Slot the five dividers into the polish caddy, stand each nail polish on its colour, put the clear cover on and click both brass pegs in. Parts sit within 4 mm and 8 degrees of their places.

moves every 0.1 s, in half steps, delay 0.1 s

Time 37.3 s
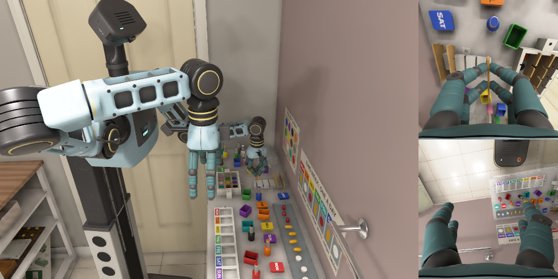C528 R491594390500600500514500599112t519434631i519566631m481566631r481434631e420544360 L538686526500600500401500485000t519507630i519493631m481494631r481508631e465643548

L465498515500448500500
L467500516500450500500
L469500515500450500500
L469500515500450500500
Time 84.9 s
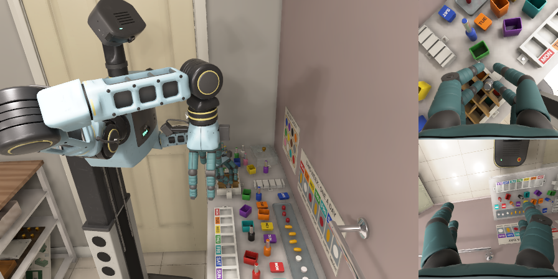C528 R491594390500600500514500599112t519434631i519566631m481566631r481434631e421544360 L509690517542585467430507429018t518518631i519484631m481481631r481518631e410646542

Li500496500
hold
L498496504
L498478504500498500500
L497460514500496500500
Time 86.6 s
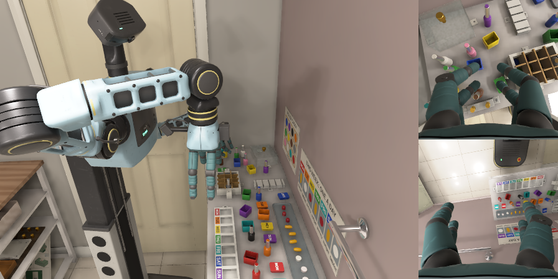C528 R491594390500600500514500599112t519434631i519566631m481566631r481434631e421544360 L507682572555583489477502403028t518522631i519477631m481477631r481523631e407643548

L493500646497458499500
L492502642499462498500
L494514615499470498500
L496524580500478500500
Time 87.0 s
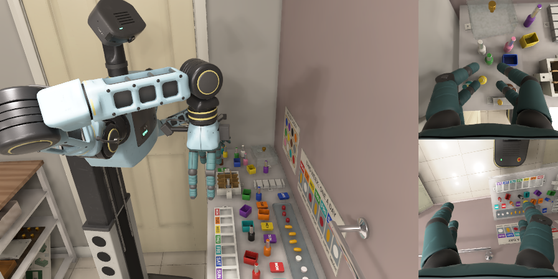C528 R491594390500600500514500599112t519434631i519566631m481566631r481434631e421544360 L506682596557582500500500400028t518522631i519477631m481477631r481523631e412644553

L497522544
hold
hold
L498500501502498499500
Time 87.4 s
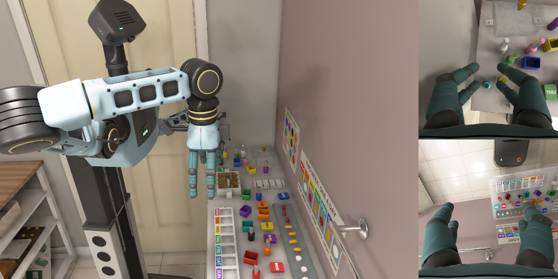C528 R491594390500600500514500599112t519434631i519566631m481566631r481434631e421544360 L506685606557582505509500400028t518522631i519477631m481477631r481523631e416644556

hold
hold
hold
L497510502t500494500i500506500m500505500r500494500
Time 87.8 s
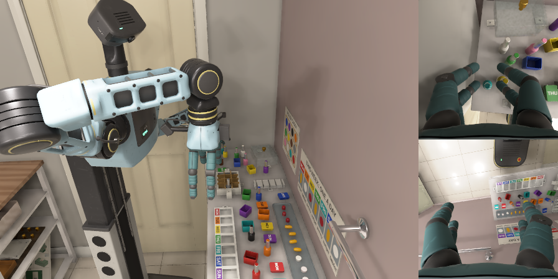C528 R491594390500600500514500599112t519434631i519566631m481566631r481434631e421544360 L506685607557582506510500401028t518522631i519477631m481477631r481523631e415644555

L493520504
L493528504t500494500r500494500
L495530503t500494500i500506500m500505500r500494500
L498522501t500494500i500506500m500505500r500494500
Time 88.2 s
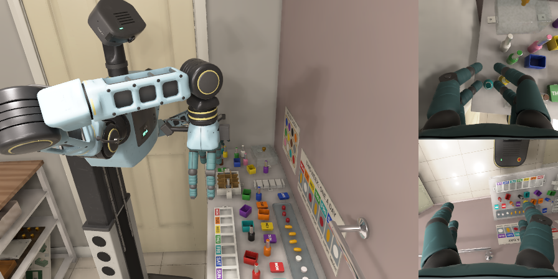C528 R491594390500600500514500599112t519434631i519566631m481566631r481434631e421544360 L505689607557582506510500401017t518516631i519483631m481482631r481517631e416645555

Lt500494500i500506500m500505500r500494500
Lt500494500i500506500m500505500r500494500
Lt500494500i500506500m500505500r500499500
Lt500495500i500506500m500499500
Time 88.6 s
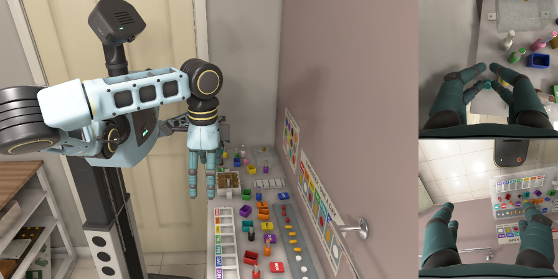C528 R491594390500600500514500599112t519434631i519566631m481566631r481434631e421544360 L505691607557582506510500400002t518508631i519490631m481486631r481512632e416645555

Lt500499499i500502499m500502499r500496498
Lt500496498i500506497m500507497r500490497
Lt500497498i500505497r500491497
Lt500493497i500510495m500513495r500486495
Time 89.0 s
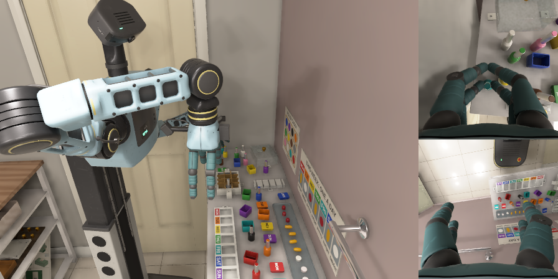C528 R491594390500600500514500599112t519434631i519566631m481566631r481434631e421544360 L505691607557582506510500401000t518506631i519493631m481486631r481511631e416645555

Lt500498499i500503499m500506498r500493498
Li500503499m500506498
hold
hold
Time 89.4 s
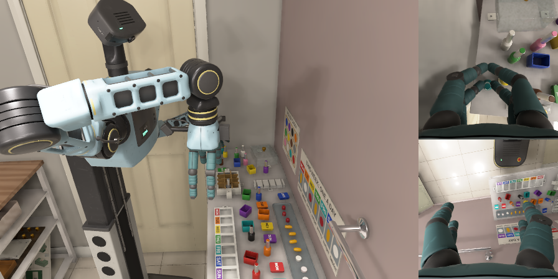C528 R491594390500600500514500599112t519434631i519566631m481566631r481434631e421544360 L505691607557582506510500401000t518506631i519493631m481486631r481511632e416645555

L498480501i500503498
L497456499
L498420497500504500500
L496398486500508500500
L496402455500518500500
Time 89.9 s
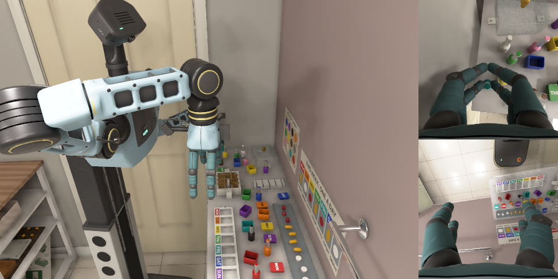C528 R491594390500600500514500599112t519434631i519566631m481566631r481434631e421544360 L505685607557582506510500400000t518506631i519493630m481486631r481511632e415644556

L492424420500526500500
L492456389500534500500
L490480372498538501500
L492496363497542499500
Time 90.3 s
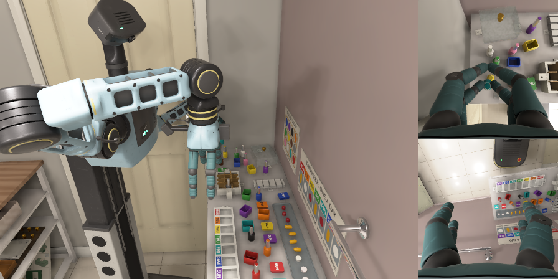C528 R491594390500600500514500599112t519434631i519566631m481566631r481434631e421544360 L505671597557582499498501400000t518506631i519493630m481486631r481511632e411643556

L492502363497544499500
L492506363497544499500
L489508363497544499500
L489506363497546499500
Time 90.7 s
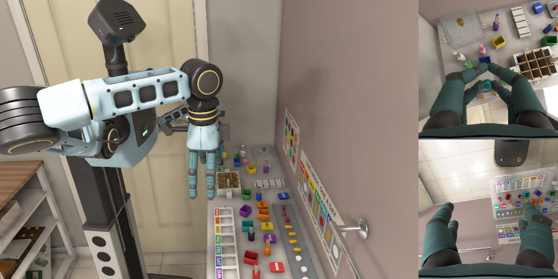C528 R491594390500600500514500599112t519434631i519566631m481566631r481434631e421544360 L504671574555582486474501403000t518506631i519493630m481486631r481511632e406642551

L489506363497546499500i500504499
L490506364500544500500
L490508364500542500500
L490512364500540500500
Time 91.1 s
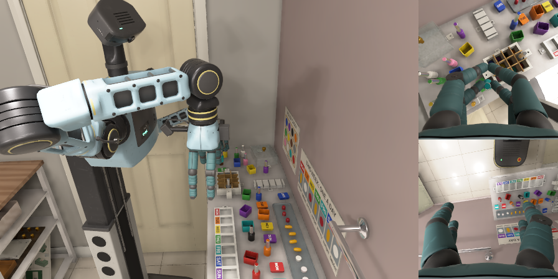C528 R491594390500600500514500599112t519434631i519566631m481566631r481434631e421544360 L503672551550582472451500413000t518506631i519493631m481486631r481511632e403641548

L491518373497538499500i500503498
L491530404497530499500
L493540440497522499500
L496534472i500503499
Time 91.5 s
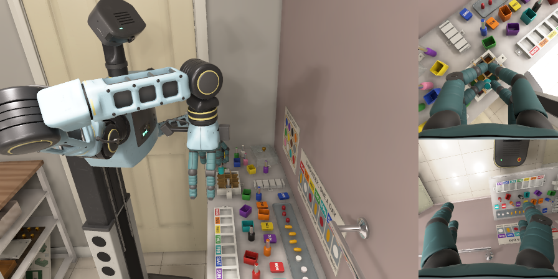C528 R491594390500600500514500599112t519434631i519566631m481566631r481434631e421544360 L501676528543582462433501426000t518506631i519492630m481486631r481511632e402641546

hold
hold
Li500504499
hold
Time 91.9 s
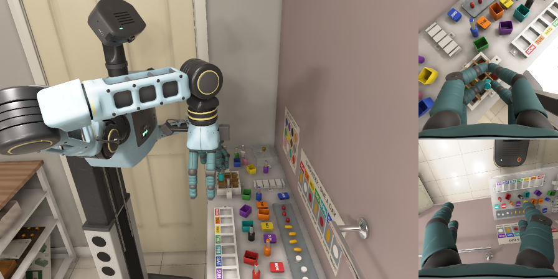C528 R491594390500600500514500599112t519434631i519566631m481566631r481434631e421544360 L501679526541582460430500428000t518506631i519492630m481486631r481511632e403641546

hold
L497510499
L496522498
L496540498
L497552499
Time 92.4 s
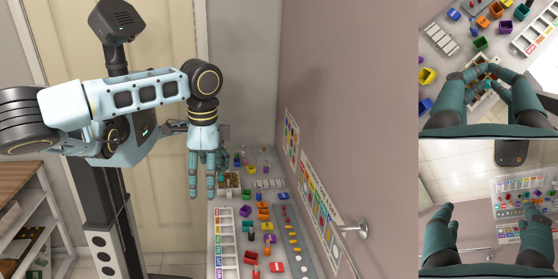C528 R491594390500600500514500599112t519434631i519566631m481566631r481434631e421544360 L501681526541582460430500429000t518506631i519493631m481486631r481511632e402641546

L498550501
L499540503
L498522501
L498510501
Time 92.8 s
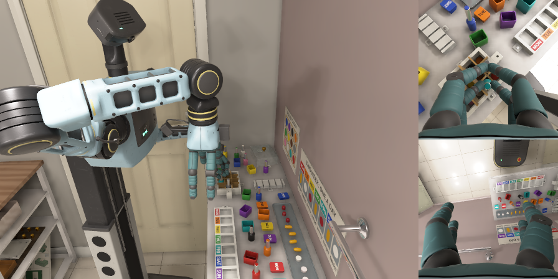C528 R491594390500600500514500599112t519434631i519566631m481566631r481434631e421544360 L501689525541582460430500429000t518506631i519493631m481486631r481511632e402641545

Li500503498
hold
Lr500494497
hold
Lt500500499i500502499m500505498r500496497
Lt500507500i500495500m500500499r500502499
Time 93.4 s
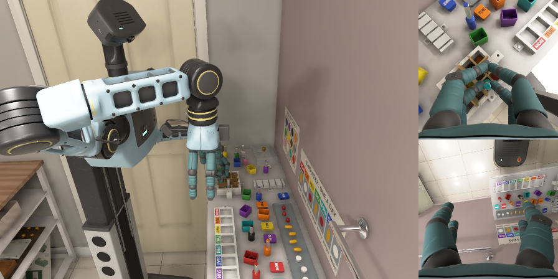C528 R491594390500600500514500599112t519434631i519566631m481566631r481434631e421544360 L501690525541582460430500429000t518506631i519492630m481486631r481511631e402641545

Lt500514501i500488501m500493500r500509500
Lt500515501i500486501m500491500r500511500
Li500489501r500510500
hold
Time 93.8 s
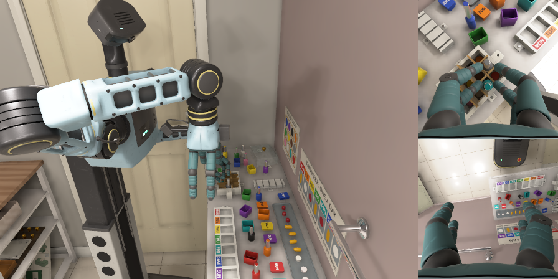C528 R491594390500600500514500599112t519434631i519566631m481566631r481434631e421544360 L501690525541582460430500429022t518520631i519482631m481480631r481519631e402641545

Lr500502500
hold
L498488501
L499466503
L517452513
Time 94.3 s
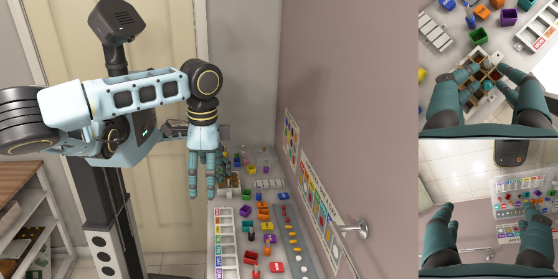C528 R491594390500600500514500599112t519434631i519566631m481566631r481434631e421544360 L501690525541582460430500428028t518522631i519478631m481477631r481523631e402641545

L552448531
L589460548
L614478561
L624492566
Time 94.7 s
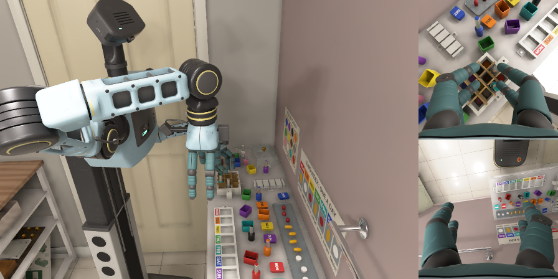C528 R490594390500600500514500599112t519434631i519566631m481566631r481434631e421544360 L510682530541582460430500429028t518522631i519478631m481477631r481523631e415646550

L627498567
L628498568
L628498568502498499500
L626500569
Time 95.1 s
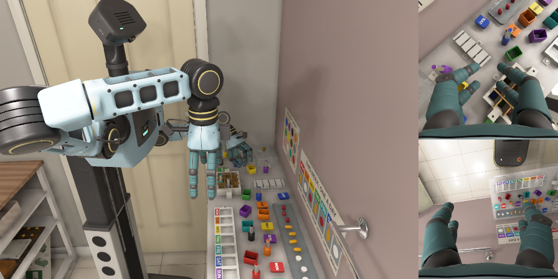C528 R491594390500600500514500599112t519434631i519566631m481566631r481434631e421544360 L529681540541582459430499429028t518522631i519478631m481477631r481523631e432648555

L626502569
L611510560
L583522545
L549526528
